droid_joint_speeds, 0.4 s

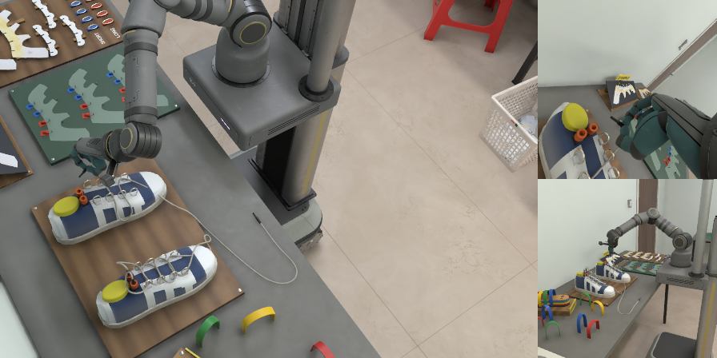R joints 13 52 61 92 93 -93 -42, 530 117 975, 18 -8 -98, 37 -92 14, 0, tips 15 32 90, 18 45 91, 5 37 53. Torso joints 576. Base. Camera 723 892 2103, -38 -41 -83, -82 57 9

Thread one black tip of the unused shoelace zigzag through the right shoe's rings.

[0.22, -0.31, -0.09, 0.83, -0.95, 0.60, -0.41, 1.00, 0.000, 0.000, 0.000, 0.000, 0.000, 0.000, 0.000, 0.000, 0.000, 0.001, 0.000, 0.000, 0.000]
